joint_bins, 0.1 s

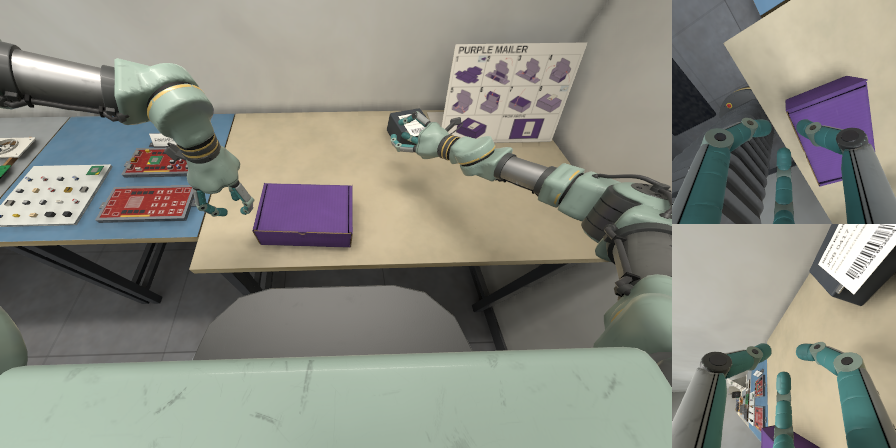R joints 64 46 -85 77 -26 2 -66, 715 -212 149, 78 54 -31, -39 3 -92, 34, tips 0 -25 147, 21 12 146, -22 12 146. L joints 116 41 -128 119 -103 75 53, 431 211 189, 0 0 -100, 100 7 0, 34, tips 0 25 147, 21 -13 146, -22 -13 147. Torso joints 449. Base. Head -2 57. Camera 96 -2 630, 53 -1 -85, -3 -100 0

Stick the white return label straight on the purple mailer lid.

124 128 130 124 150 118 104 61 128 128 128 128 128 128 128 128 128 128 128 128 128 128 128 128 62 128 128 128 128 128 128 128 128 128 128 128 128 128 128 128
